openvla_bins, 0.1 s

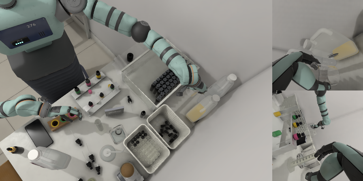R -277 129 800, 48 62 62, 88 -33 -35, 42, tips 13 12 104, 20 66 105, 5 67 105. L 288 -7 868, -3 8 100, -96 -28 -1, 45, tips 14 -10 105, 20 -68 106, 6 -68 106. Base. Camera 928, 9 -38 -92

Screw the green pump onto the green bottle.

128 128 128 128 128 128 135 128 128 128 128 128 128 128 128 128 127 132 138 128 128 128 97 128 128 128 128 128 128 128 128 128 128 128 128
